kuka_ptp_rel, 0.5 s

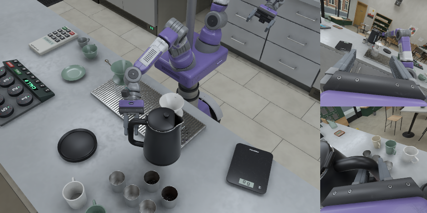R joints 22 27 -67 75 87 38 100, 345 -788 237, 61 -63 -48, -71 -70 0, 28. L joints 8 -5 -2 125 69 78 70, 342 67 324, 15 -99 -7, -97 -16 20, 94. Torso joints 207. Camera 924 -1215 1163, -47 48 -74, 71 70 0

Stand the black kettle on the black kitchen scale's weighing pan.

R: PTP_REL {A1 -7.40, A2 2.64, A3 2.53, A4 -2.08, A5 -2.03, A6 1.15, A7 -0.45}
R: GRIP(0.0)
L: PTP_REL {A1 -0.01, A2 -0.04, A3 0.01, A4 0.09, A5 0.01, A6 -0.04, A7 -0.06}
